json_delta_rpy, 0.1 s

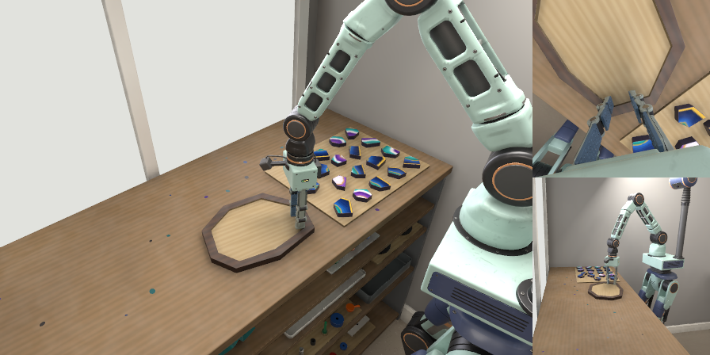R 453 50 38, 0 0 -100, 76 -64 0, 39. Base. Camera 41 708 754, 49 -63 -61, -79 -61 -1

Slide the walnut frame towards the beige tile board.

{"arm": {"position": {"x": -1.9, "y": -14.7, "z": 12.5}, "rotation": {"roll": 0.0, "pitch": 0.0, "yaw": -1.0}, "grip": 0.51}}
